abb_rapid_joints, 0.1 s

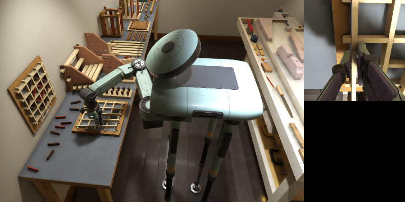R joints 76 106 -85 128 -71 89 51, 570 -70 64, -9 -2 -100, 1 -100 2, 8. Torso joints 615. Base. Camera 129 834 1133, 9 -73 -68, -99 -11 -1
MoveAbsJ [76.0,105.7,-84.7,127.9,-71.1,88.6,50.9], vmax, fine, tool0;
g_MoveTo 8.5;
Set_torso [615.2];
Set_base [0.0,0.0,0.0];

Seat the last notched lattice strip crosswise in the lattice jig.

MoveAbsJ [76.3,105.5,-84.8,128.2,-71.7,88.2,50.8], vmax, fine, tool0;
g_MoveTo 0.0;
Set_base [0.1,0.0,0.0];
